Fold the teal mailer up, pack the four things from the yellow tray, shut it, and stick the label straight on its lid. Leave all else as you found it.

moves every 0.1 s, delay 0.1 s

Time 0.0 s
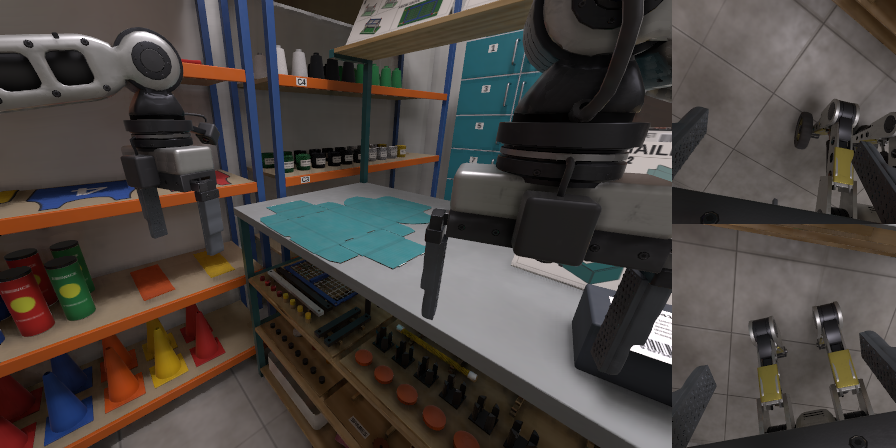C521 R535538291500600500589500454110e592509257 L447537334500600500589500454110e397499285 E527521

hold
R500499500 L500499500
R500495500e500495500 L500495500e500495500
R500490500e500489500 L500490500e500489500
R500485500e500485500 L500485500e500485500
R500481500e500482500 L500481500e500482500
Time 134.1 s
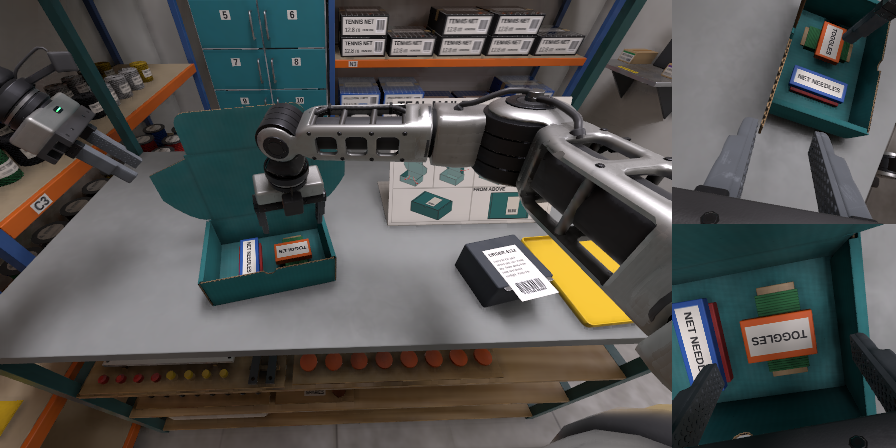C545 R479593347493598516595502531097e552534320 L414562350558580516530498405040e395536271 E485545

R543471509500469507500
R549471510500464508500 L500500500
R545472512501463509500
R535473518503462511500
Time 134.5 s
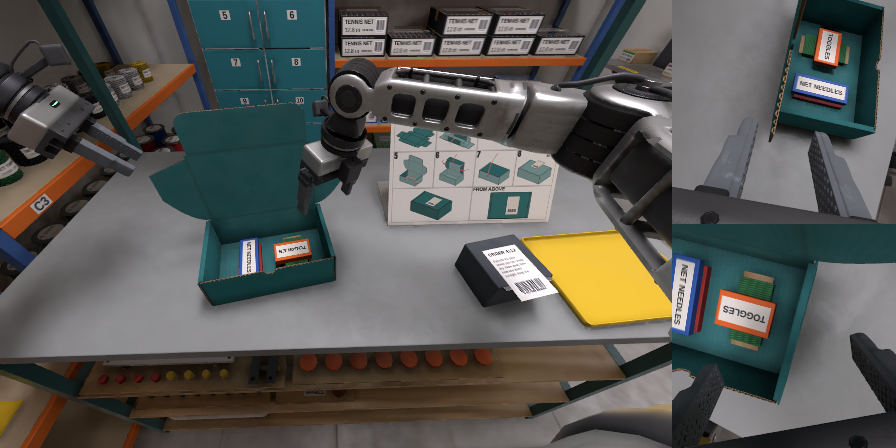C545 R498580351476597510571511570097e574530317 L414561351560579516524501403040e398533274 E485545

R524474525506461513500e520500492
R512475532509461515500e503501499
R504476535510462516500e488503505
R499479532510467515500e477508509
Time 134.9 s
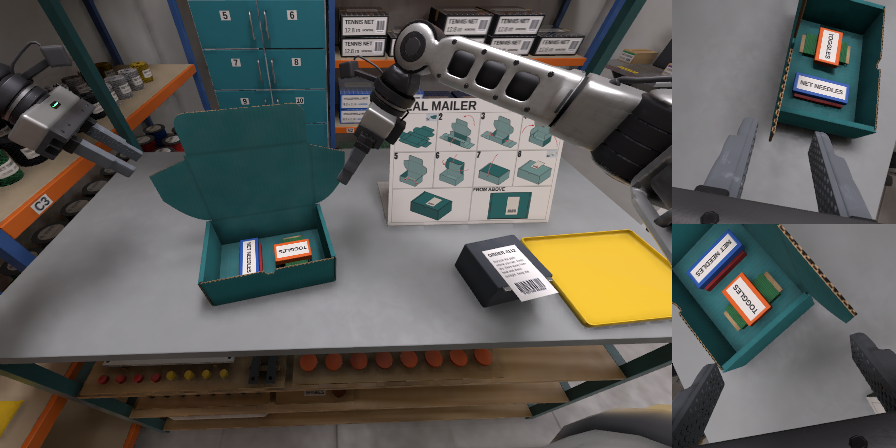C545 R507569363453588498518511598097e584531313 L414561351559579516525501403040e398533274 E485545

R498482529509471514500
R498486523508476511500
R499492513505486506500
hold
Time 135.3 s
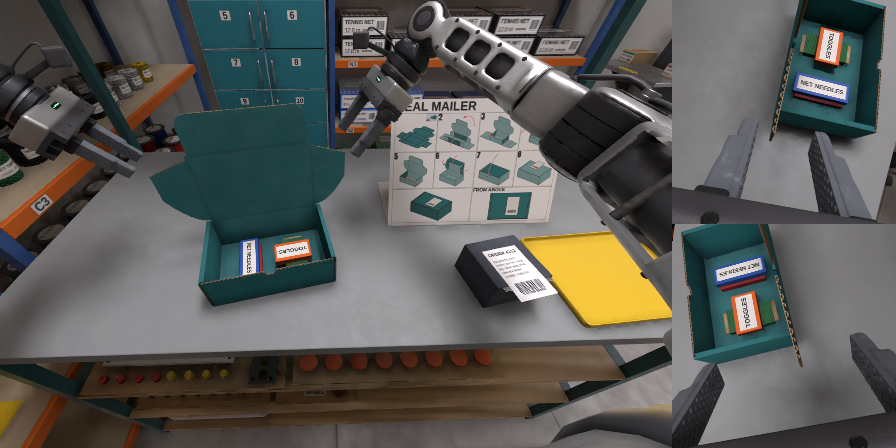C545 R506562374440579487477499597097e572532317 L414562351559579516525501403040e398533274 E485545

hold
R500500500
R499505500500500500460 L501504501
R496519500500500500460 L505518502
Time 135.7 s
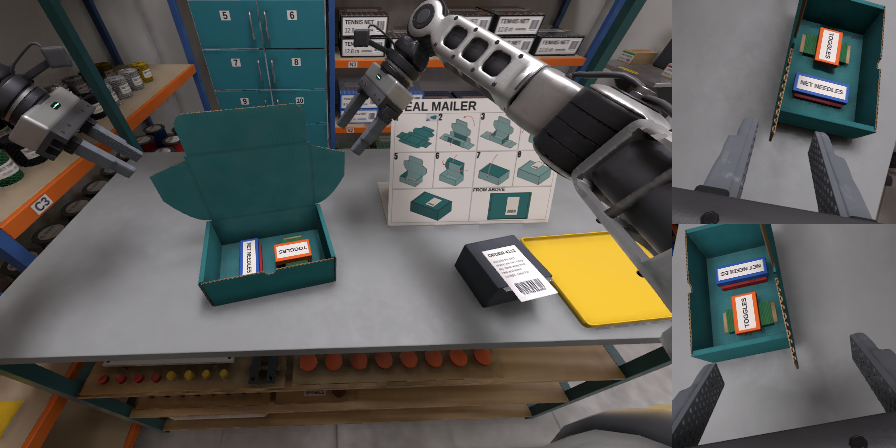C545 R506561374440579487476498597094e570532318 L414562351559579516525501403040e398534274 E485545

R494532499500501500461 L509532503
R493537499 L510537504
R494533499 L508532504
R496518499 L504518502
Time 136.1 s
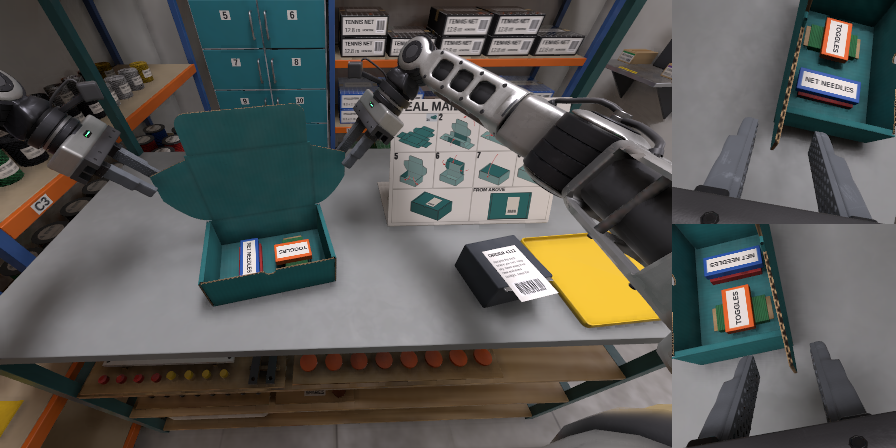C545 R504575374440579487477498597040e570538317 L417575353559579516525501403040e399540274 E485545

R499505500
hold
hold
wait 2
L500499500
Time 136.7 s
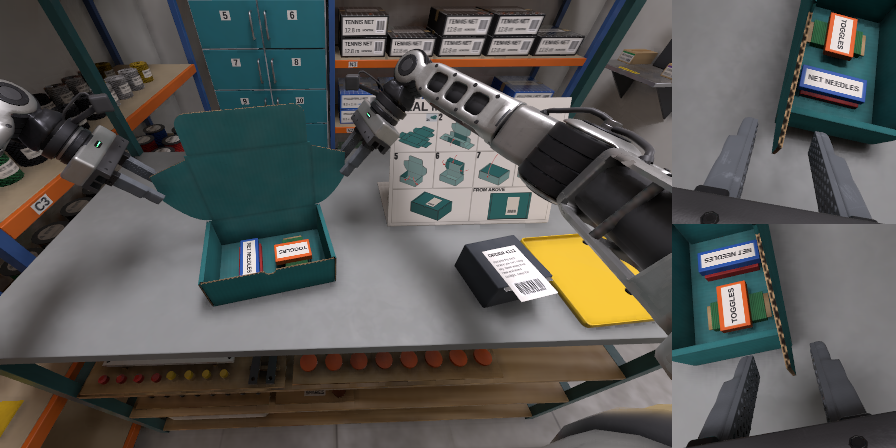C545 R503578374440579487477498597040e569540317 L418578353559579516525501403040e400542274 E485545

hold
hold
R500500499500500500460 L501500500500501500460
R501500498500502500500 L501500499500499500500
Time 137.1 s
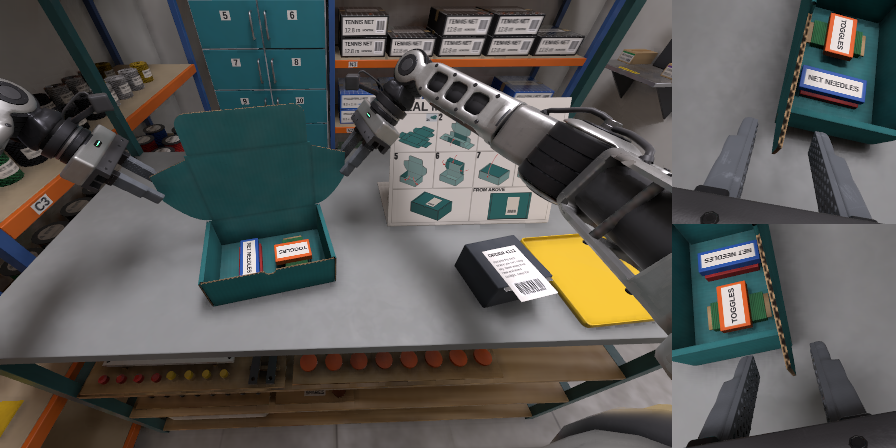C545 R503578374440579487477498597040e569540317 L418577353559579516525501403037e400542274 E485545

R501500495500510500500 L503500496500491500500
R502500491500518500500 L504500491500482500500e472516468
R502500488500521501500e537502487 L504500488500478500500e471515464
R500500486500526501500 L506501487500474500500e474512463
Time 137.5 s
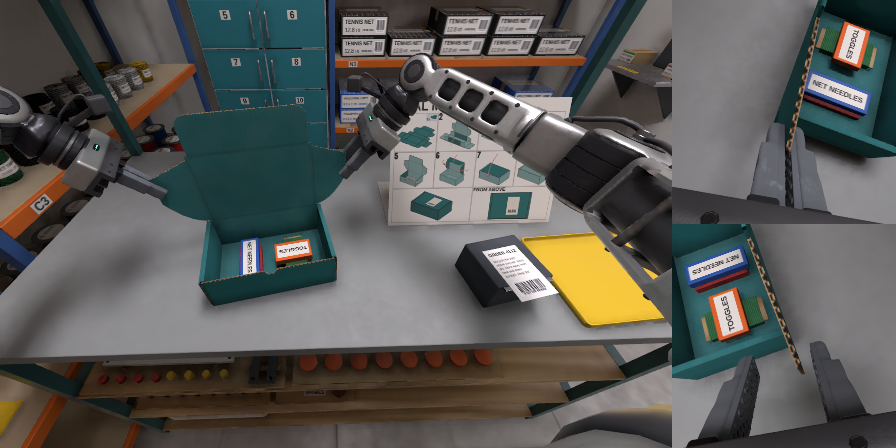C545 R504577371439579498495498600038e578541314 L419577350556579526541501409002e394545267 E485545

R498500484500531500500 L509501487500468500500
R496500482500534501500 L512501486500465499500
R493501482500534501500e514502492 L515501487500466499500e490506477
R491501484500533501500e501512496 L517501489500468499500e500514490
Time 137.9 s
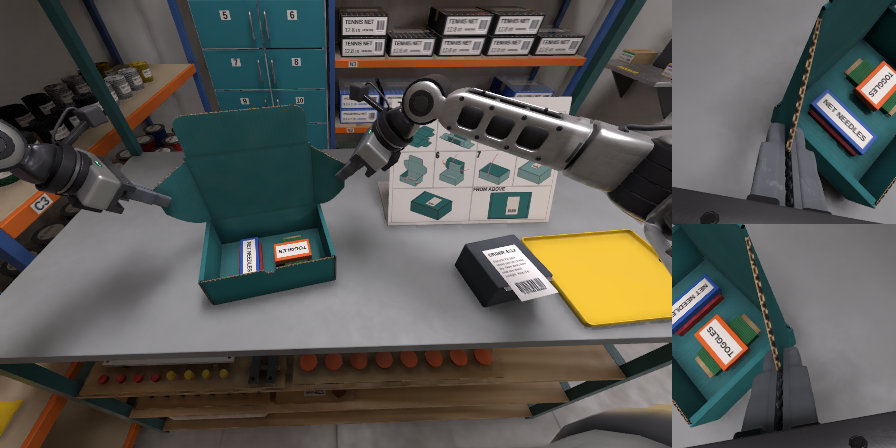C545 R502578364444578527541498591002e592540308 L423577345537578551579502439002e383550251 E485545

R489501485500535501500e488524501 L519502491500467499500e511526500
R485501486500540501500e470528508 L522502494499461499500e521530515
R482501487500543502500 L523501496500458498500e529525527
R481501489502541503500 L522502498502460498500
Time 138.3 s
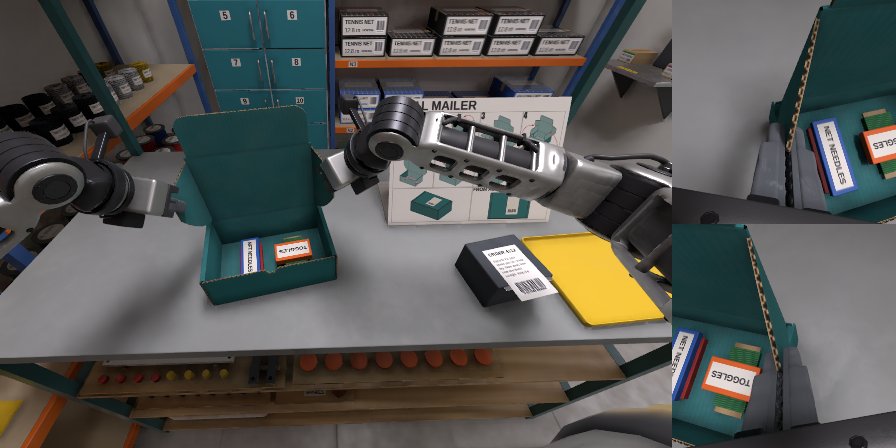C545 R497578357466577554584498555002e587548309 L431577341504577564600502491002e387559250 E485545

R485505489507533504500 L519505497507468499500
R494510487515518506500 L513511491515483501500
R502516484522505506500 L507516485522495504500
R505519484526500506500 L504520483525500506500
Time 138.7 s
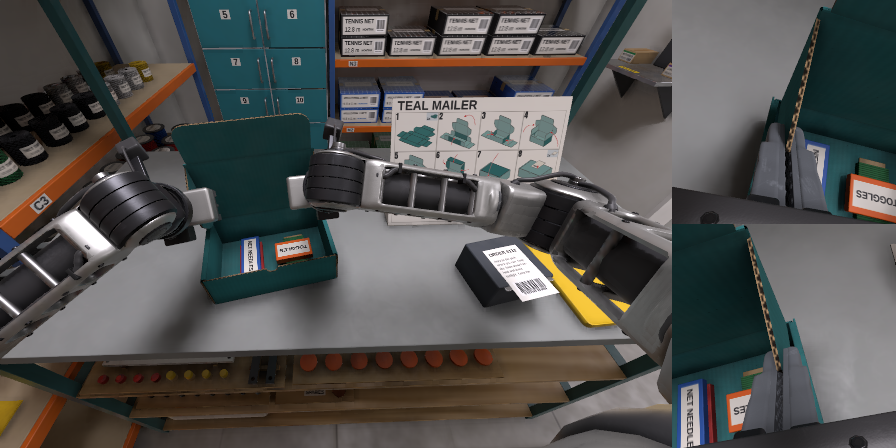C545 R492581351485564575598501519002e571556312 L438580338479564574596499529002e397567257 E485545

R505521486527499505500 L503522484526502507500e493519460
R505523488527498504500 L501524486526503508500e495515462
R504519490523497503500 L501521489521503508500
R502510495513498501500 L501512494511502505500
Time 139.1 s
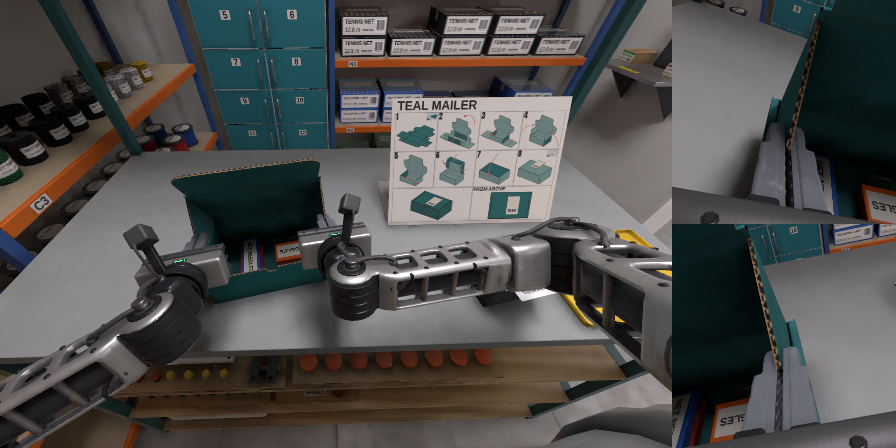C545 R495591345478529593597501523002e577567304 L439590332476529593597499525002e394576240 E485545

hold
hold
hold
R500499501500500500538
hold
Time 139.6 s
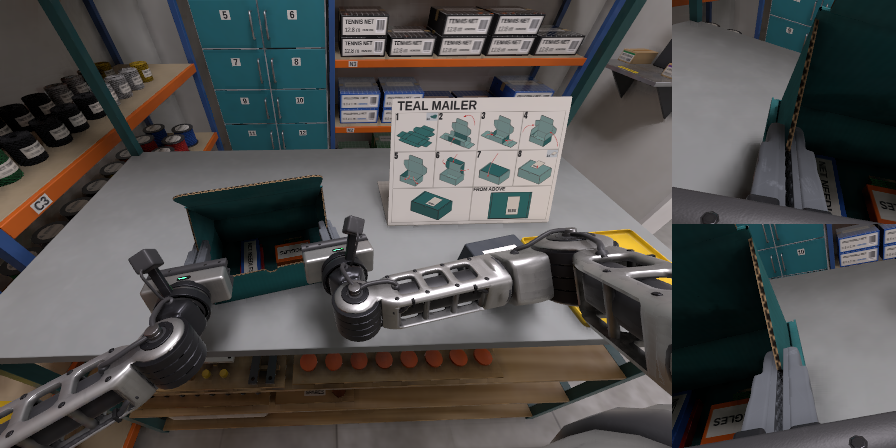C545 R495592344477523595597500524002e578569302 L439591331476523594597500525002e394578236 E485545

hold
R500500500
R501497498495501498500
R502489493481501495500
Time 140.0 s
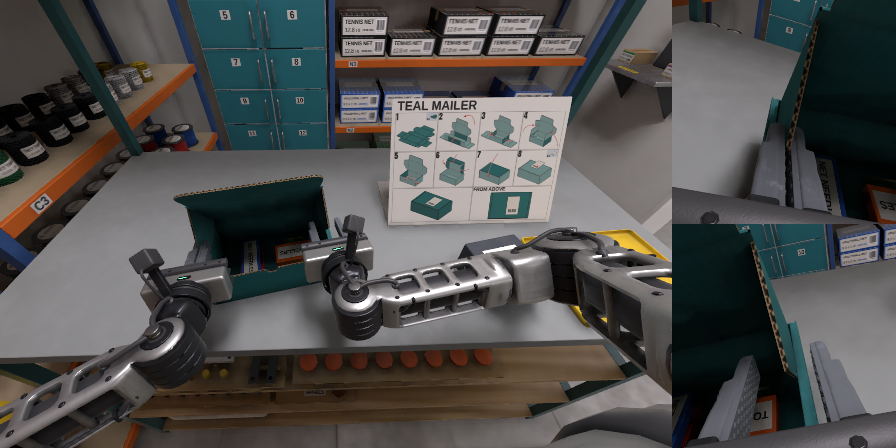C545 R495592345477523595597500524040e578569302 L439591331476523594597500524002e394578236 E485545

R503482487470500493500
R506477485467497489500
R510472487470491481500
R515467493479481474500
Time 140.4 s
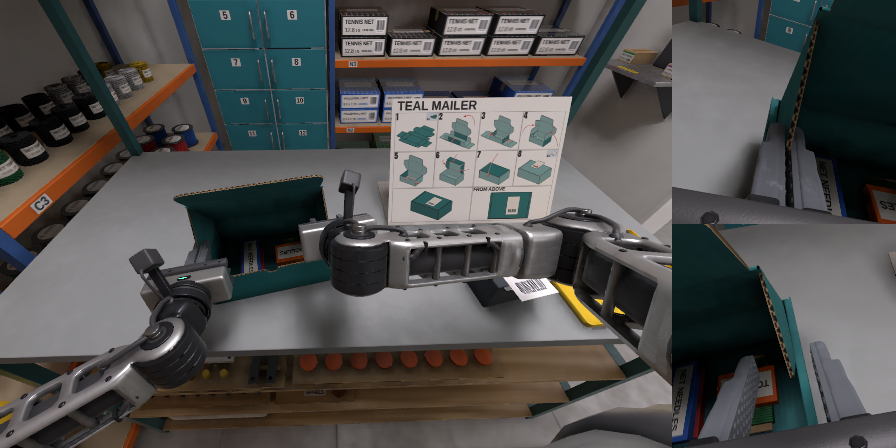C545 R496585340481558579597499525040e578563306 L439591331476523594597500524002e395578236 E485545

R521465503493469468500
R522465513503461465500
R514466517506458465500
R502467519506457465500
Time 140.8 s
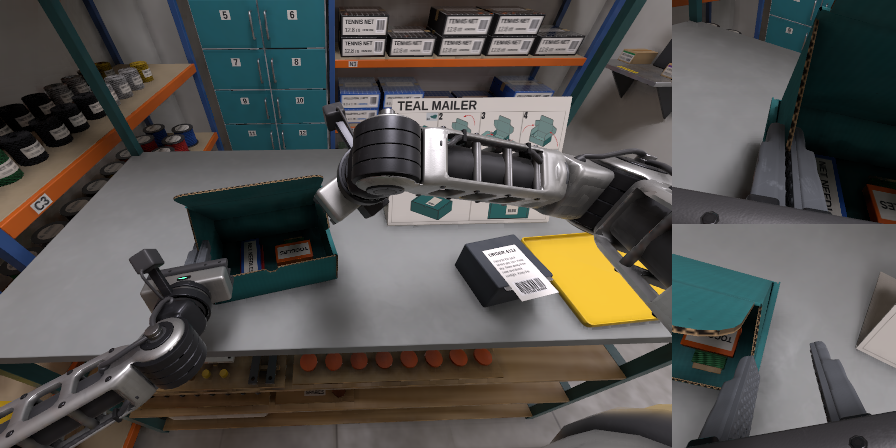C545 R504570341484576562570464562040e583545312 L439591331476523594597500524002e394578236 E485545

R488469521507457464500e487463511
R474473518507462469500e472466514
R458482506504474479500 Le500499499
R446492493502486489500
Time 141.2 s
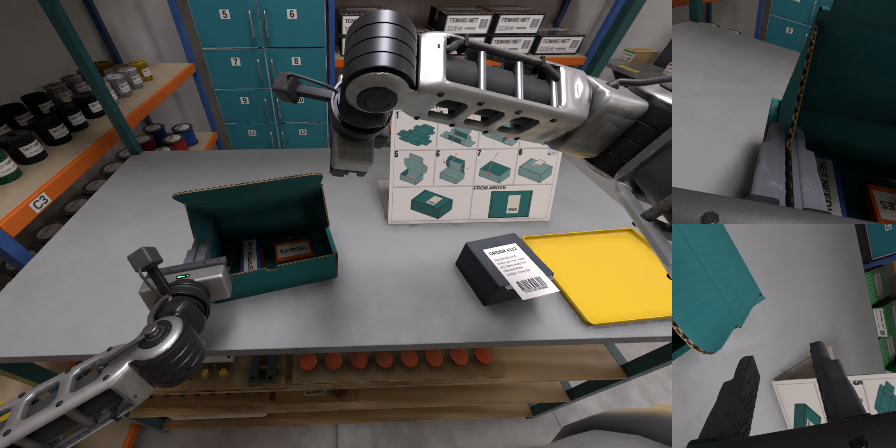C545 R500555349485579560497439579040e578528316 L439590331476523594597500524002e394577236 E485545

R439500485 L500501500
R448511480
R473527477501500500500
R494538480
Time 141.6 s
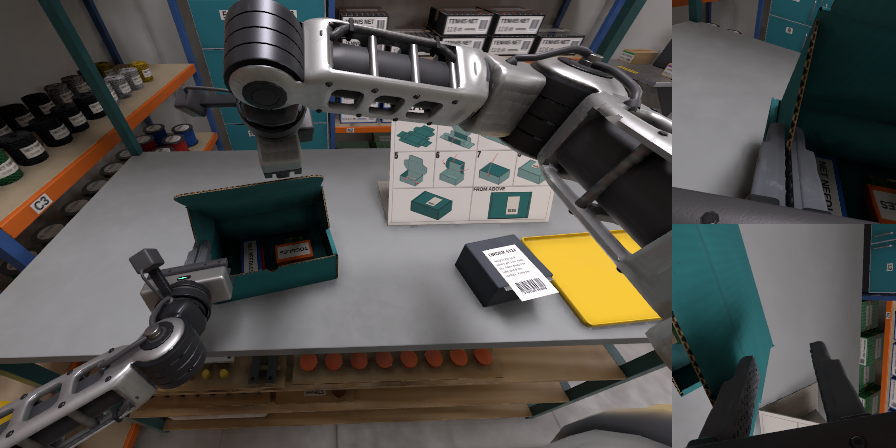C545 R476556343486579559481439577040e555526320 L439591331476523594597500524002e395578236 E485545

R500537490
R499536500498500500500 L500498501499500499500
R498528505497500500500
R499525506496500500500
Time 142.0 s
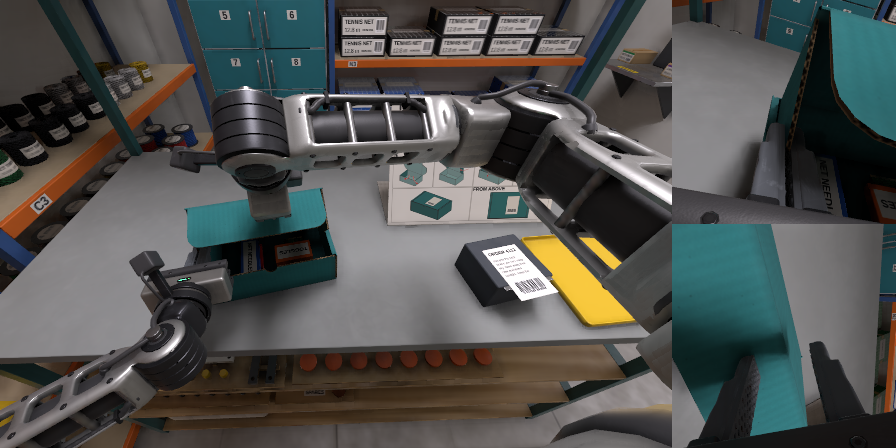C545 R474570339486579560481438576039e552533320 L439592331476522595597500525002e395578236 E485545

R498527511
R498525516
R499515511
R501508504
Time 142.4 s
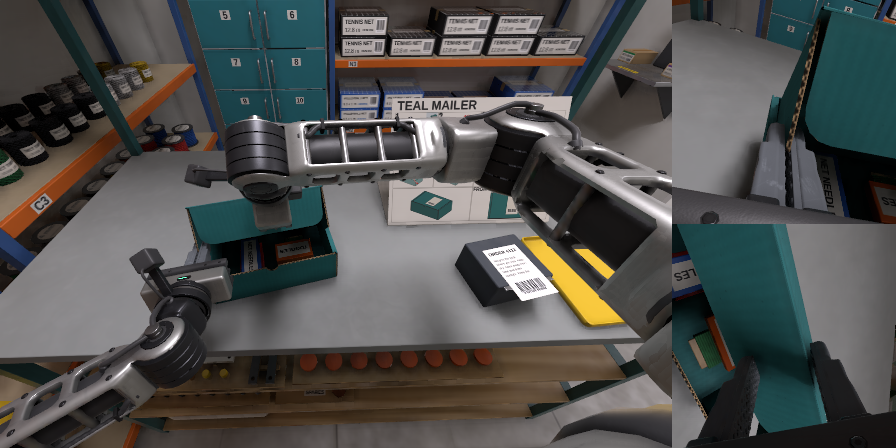C545 R473579343486581557481441578040e552537319 L439592331476523594597501525002e395578236 E485545

hold
R502504501499500500500
hold
hold
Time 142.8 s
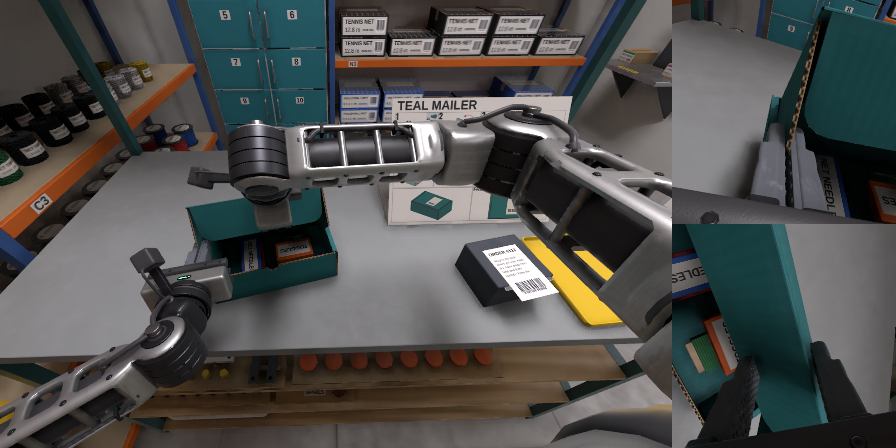C545 R473580343486580558481441578041e552538319 L439592331476524594597501525002e395578236 E485545

L502499501501499499523
L503498499501498499500
L504496483499501498500
L501494469496506496500
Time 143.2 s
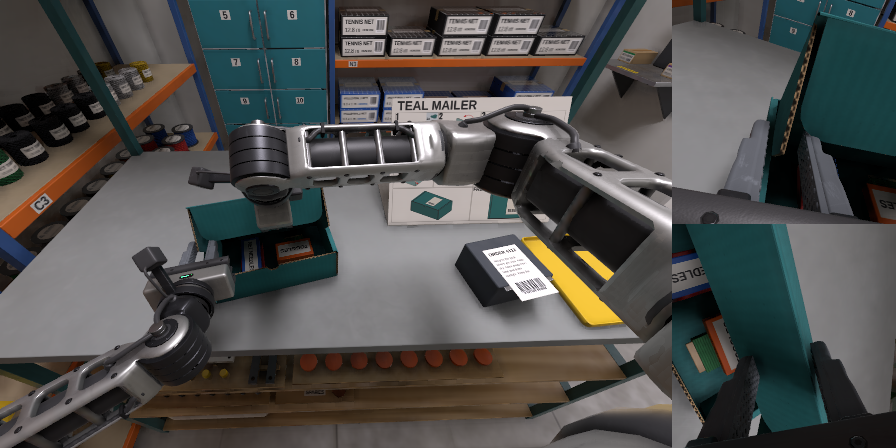C545 R473580343486581557481441578041e552538319 L439591331474523594596500527025e396579237 E485545

L486496473491514491500e465470461
L473500486486522486500e455448454
R502507500504500501500 L473499492486521486500
R503512498510499502500 L479498494489516489500
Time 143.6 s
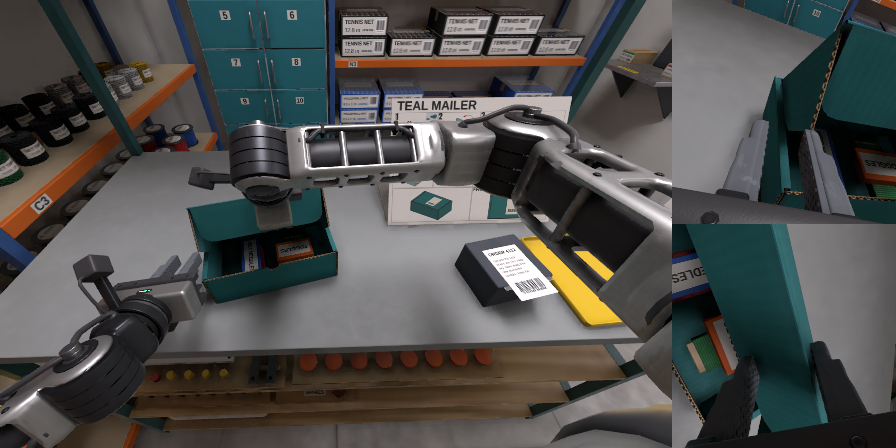C545 R473580344486581557481441578041e552538319 L434589321496537593599490508025e383566223 E485545

R504515497512499503500 L483499496491514491500
R504515497513499504500 L483500496492513491500
R504515497513499504500 L484499496493511492500
R504516496513500503500 L490498498
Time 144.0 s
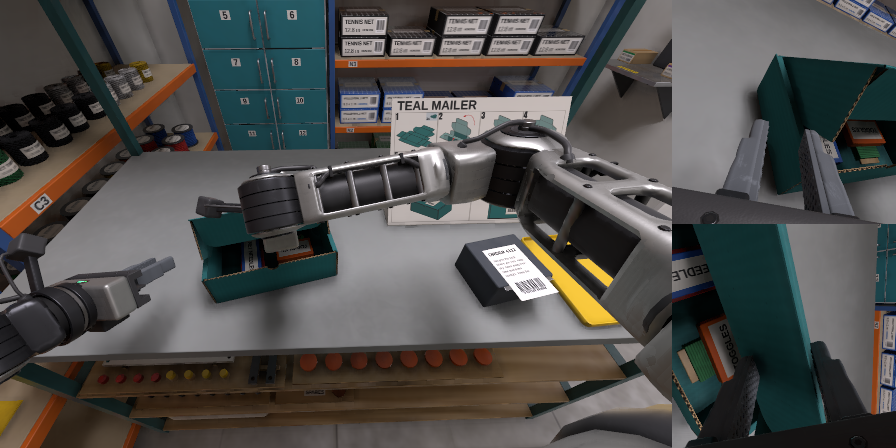C545 R474584342481569570482427566041e554542319 L426589319523549584596475488025e374546215 E485545

R504519495513501503500
R504519494513500504500
R504517494511500504500
R503511496506500502500
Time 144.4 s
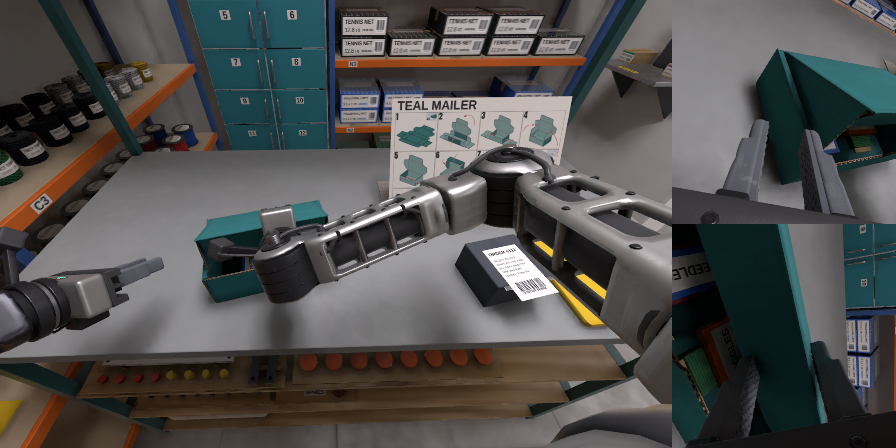C545 R475591339478552582486415550041e554549317 L424588318529550581594471484025e373542213 E485545

hold
hold
R501501499499501500509
R502500496491501497500
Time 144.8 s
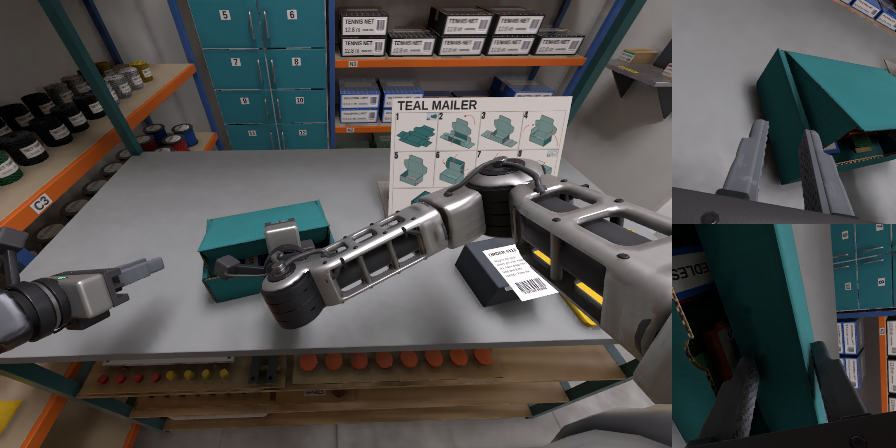C545 R475594338476547585487412545041e554551316 L424588318529550581594471485025e373542213 E485545

R503499492482500495500e504487504
R504498489478500494500e505486504
R504499488478500494500
R503501490477500494500
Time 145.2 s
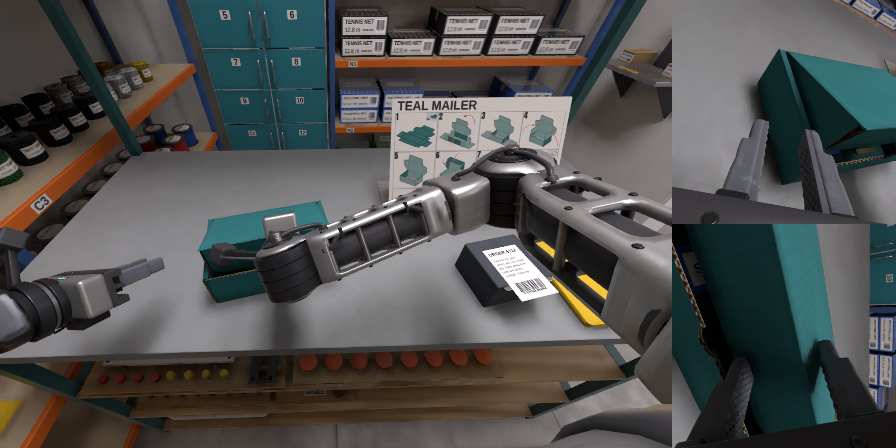C545 R476593335480566573483425564050e555548317 L424588318529550581594471485025e373542213 E485545

R502503493476500493500
R501504494475500493500
R501505493475500493500
R501510494476500494500
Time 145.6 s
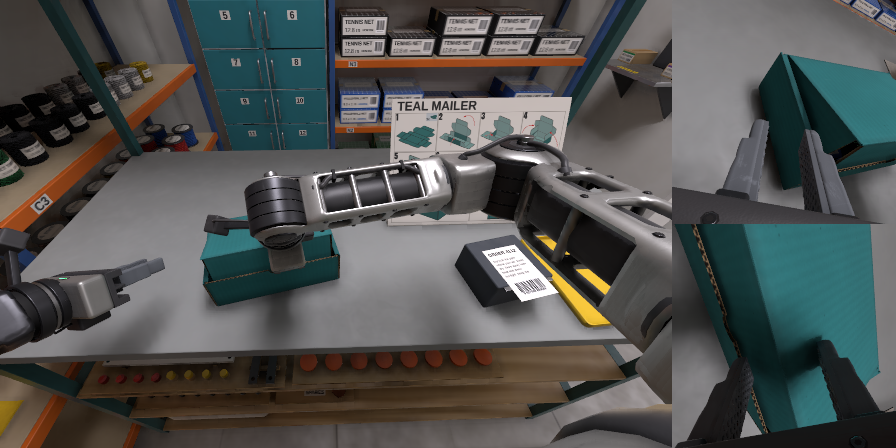C545 R477594331488589545477454585050e555546318 L424589318529550581594471485025e373542213 E485545

R501516496477500494500
R501519497477500494500
R501517497479500494500
R501511498487500496500
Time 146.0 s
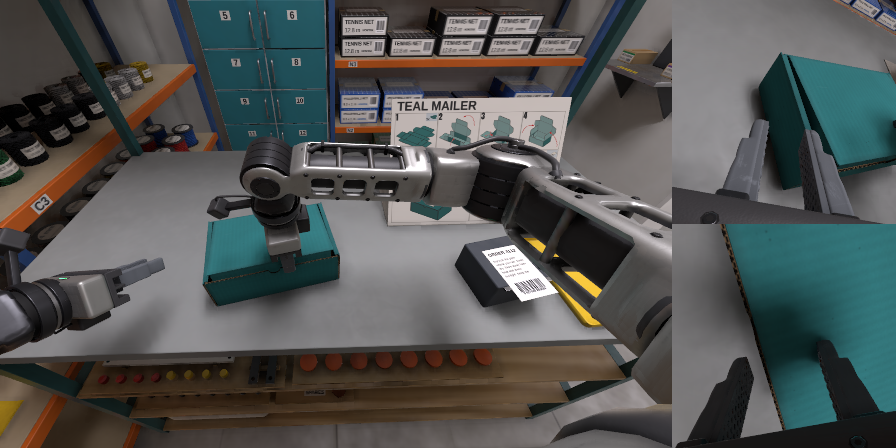C545 R477599329497599511474488596050e551547317 L424588318529550581594471485025e373542214 E485545

R501504499496500499500
hold
hold
R505482501502500500485
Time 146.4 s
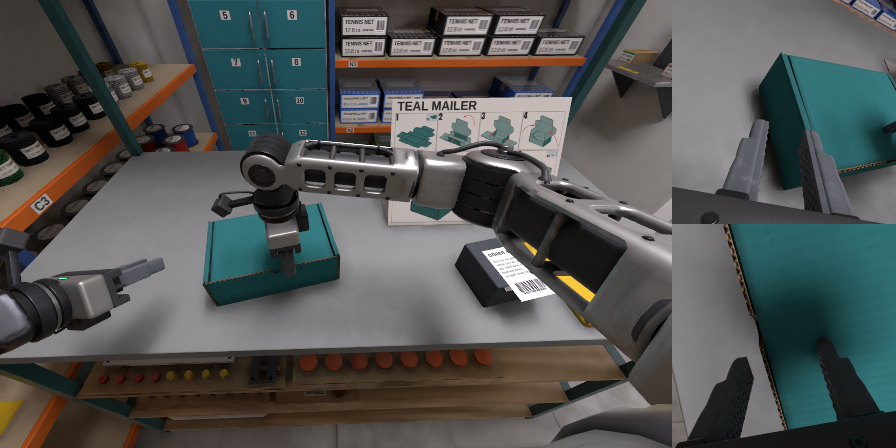C545 R478602329499600500474500596050e549548317 L424588318529550581594471485025e373542214 E485545

R514465502505500502500
R533470506512499505500e544484503
R551488509518499507500 L500500500
R560498517520499508500
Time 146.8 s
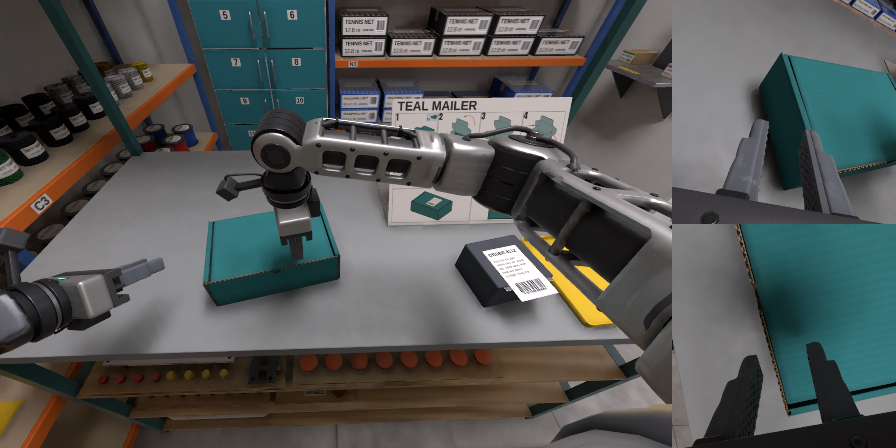C545 R485592330496599509473490596035e559544318 L424588318529550581594471484025e373542213 E485545

R560500524519498508500
R557500533517498507500
R554500540515498506500
R554499540514499506500
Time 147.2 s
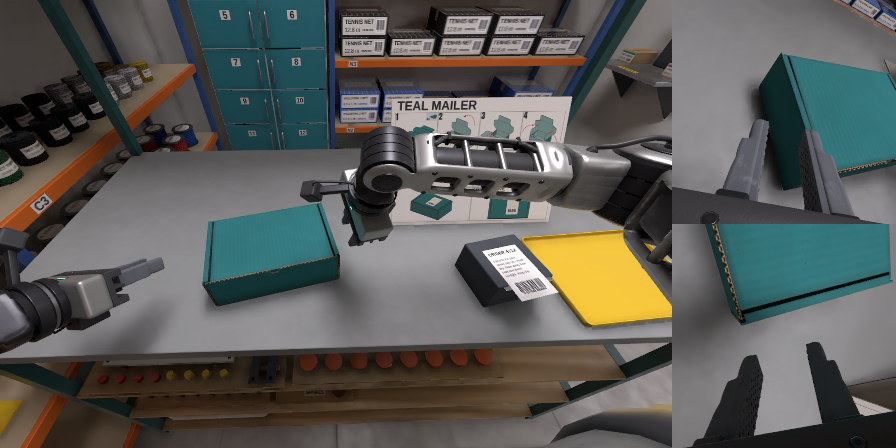C545 R510591340484592537474460588035e590543308 L424588318529550581594471484025e373542213 E485545

R555499534514499506500
R558499519513499505500
R560499503511499504500
R562499490509499504500
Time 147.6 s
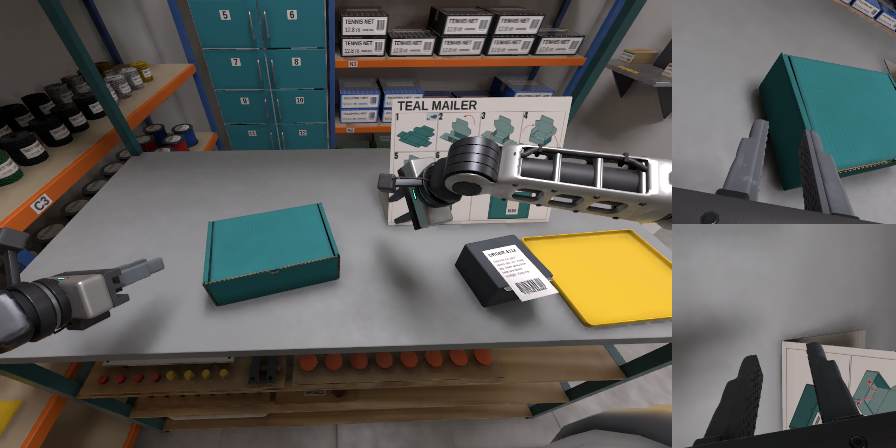C545 R535591354476580554477441577035e612539290 L424588318529550581594471484025e373542213 E485545

R563499482508500503500
R564499479508500503500
R564499479508499504500e515466439
R564499479508499504500
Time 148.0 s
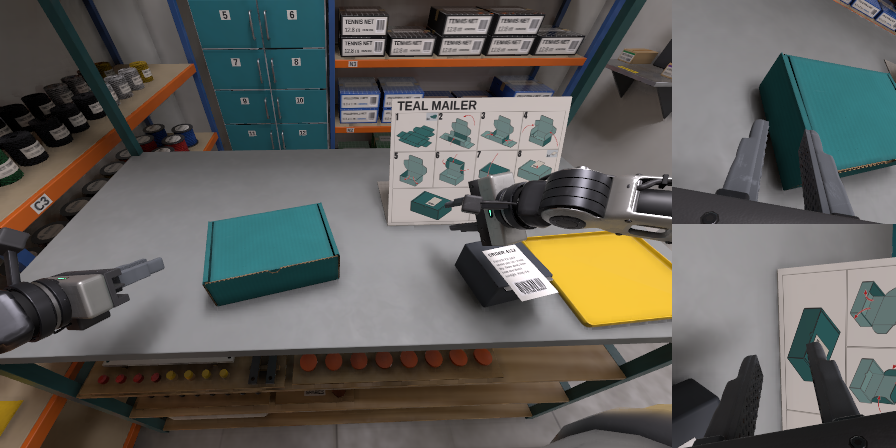C545 R562590347471571564479430568035e626526264 L424588318529550581594471484025e373542213 E485545

R562499478509499504500
R554499472510499504500
R543498465511499504500
R525498455513499505500
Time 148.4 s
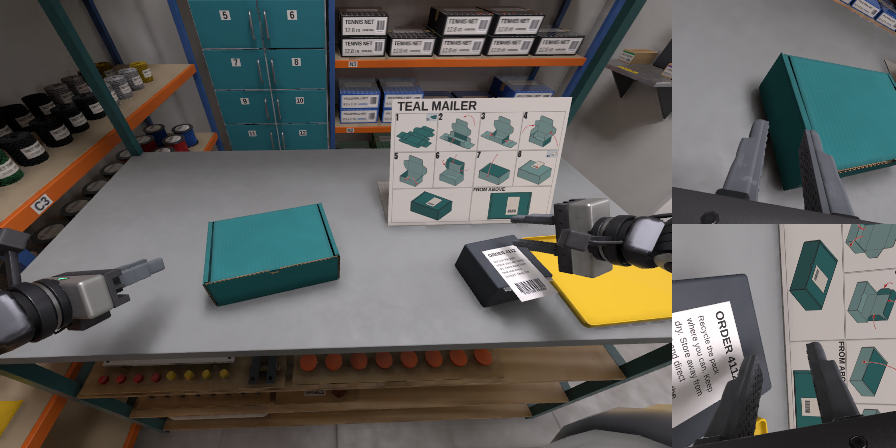C545 R586590338467562571482422560035e627513243 L424589318529550581594471484025e373542213 E485545

R509498446514499507500e489507444
R499497439516498507500e485503448
R496497438516498507500e483501455
R496498459510499505500
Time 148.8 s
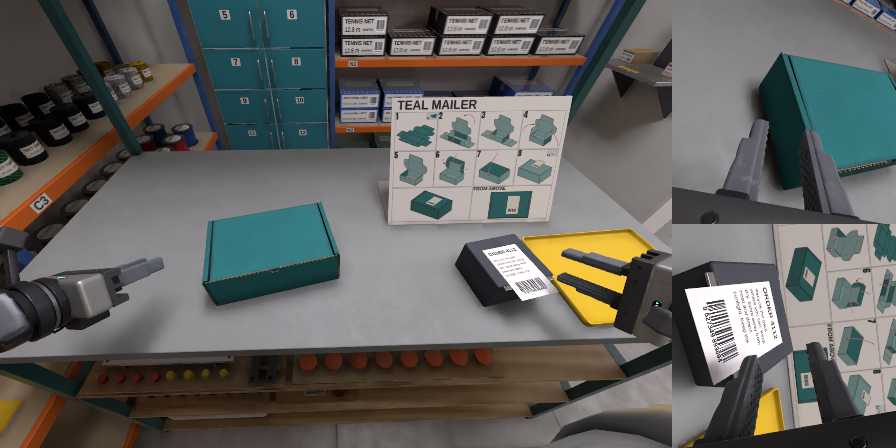C545 R595588314461540583489409539035e622514219 L424588318529551581594471485025e373542213 E485545

R498500485
R499501499500499500500
hold
hold
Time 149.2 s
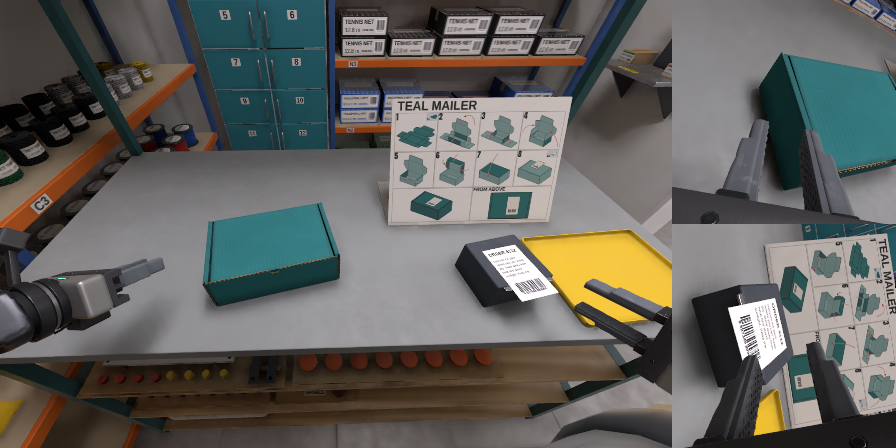C545 R594588303459530586493405530035e619514211 L424589318529551581594471485025e373542213 E485545

Re503494509
Re505490515
Re506487520
Re505488521
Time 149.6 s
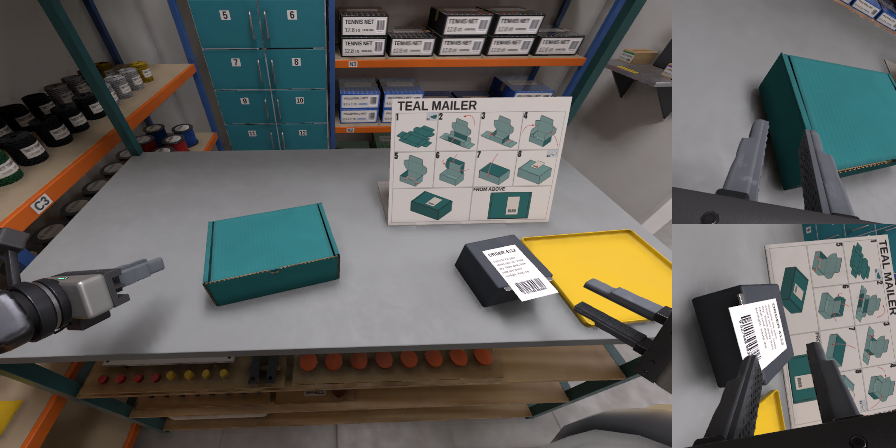C545 R594588303459530586493405530035e620512215 L424588318529550581594471485025e373542213 E485545

Re505488522
Re504489522
Re504490524
Re503491524
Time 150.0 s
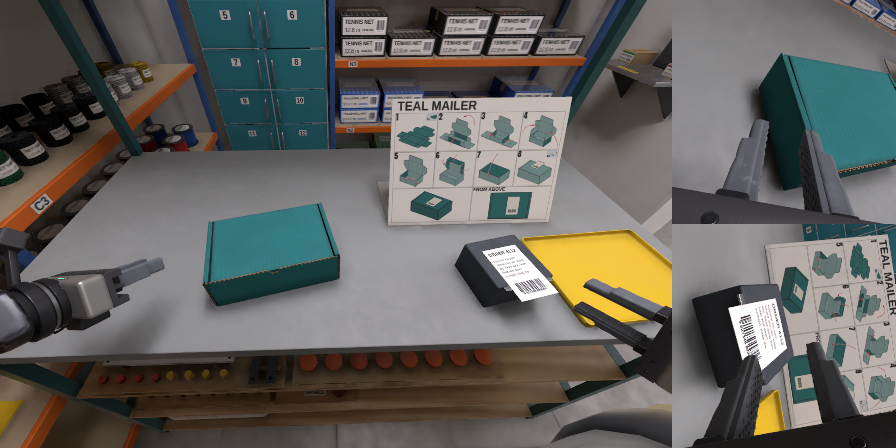C545 R594588303459531586493405530035e622507224 L424588318529550581594471485025e373542213 E485545

Re502492524
Re502493524
Re501494524
Re500495524
